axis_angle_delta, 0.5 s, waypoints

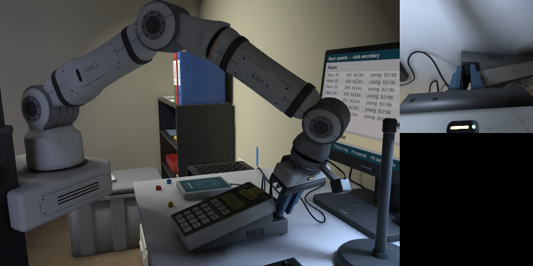R 163 -598 61, 21 38 -90, -88 48 0, 15. Camera -504 -784 351, 85 50 -18, 50 -87 -2

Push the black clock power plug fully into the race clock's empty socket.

position: -0.9 -0.5 6.0; rotation: -0.42 0.91 -0.03 0.4; gripper: 4.5
